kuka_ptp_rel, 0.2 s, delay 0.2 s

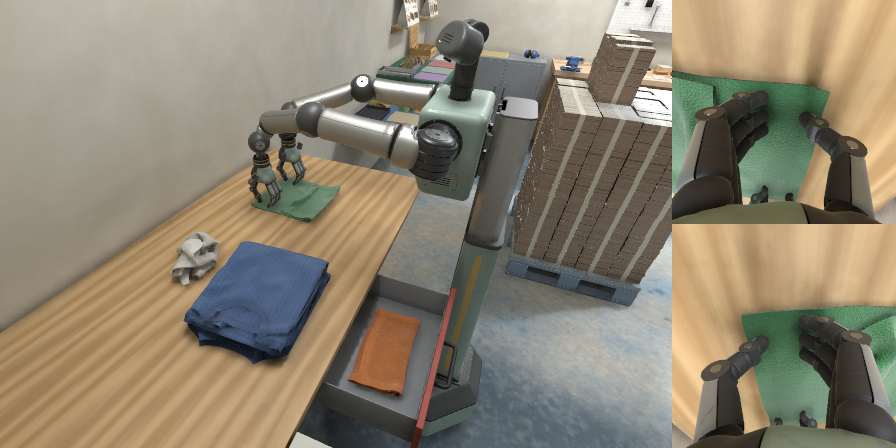R joints 98 -3 -134 43 -64 38 -40, 679 -92 881, -4 -1 -100, -100 -2 4, 34, tips 0 -27 145, 23 25 147, 0 25 147, -23 25 146. L joints 98 1 -131 47 -65 35 -39, 675 112 881, -4 0 -100, 100 1 -4, 34, tips 0 27 145, 23 -26 146, 0 -25 146, -23 -26 147. Torso joints 725. Base. Camera -59 1190 1635, 32 -77 -55, -92 -40 3

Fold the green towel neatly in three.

R: PTP_REL {A1 0.67, A2 0.67, A3 0.73, A4 1.52, A5 -0.29, A6 -0.66, A7 0.41}
R: GRIP(11.1)
R: SET_thumb({thumb_x 0.0, thumb_y 2.6, thumb_z -0.4})
R: SET_index({index_x 0.0, index_y -1.9, index_z -0.2})
R: SET_middle({middle_x 0.0, middle_y -2.2, middle_z -0.2})
R: SET_ring({ring_x 0.0, ring_y -2.6, ring_z -0.2})
L: PTP_REL {A1 0.58, A2 0.70, A3 0.64, A4 1.55, A5 -0.23, A6 -0.67, A7 0.47}
L: GRIP(10.9)
L: SET_thumb({thumb_x 0.0, thumb_y -2.9, thumb_z -1.0})
L: SET_index({index_x 0.0, index_y 2.9, index_z -0.6})
L: SET_middle({middle_x 0.0, middle_y 2.6, middle_z -0.4})
L: SET_ring({ring_x 0.0, ring_y 3.3, ring_z -0.7})
SET_torso({t1 -3.4})
